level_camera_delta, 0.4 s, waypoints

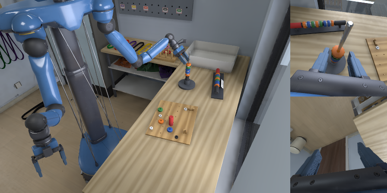R -458 762 473, 11 93 -36, 78 15 61, 94. L 280 771 1375, 57 71 -42, -59 0 -80, 49. Base. Camera 1003, -4 63 78, 100 6 0

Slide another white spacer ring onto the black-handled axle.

R499500500 L428509467500510500483 B500500500
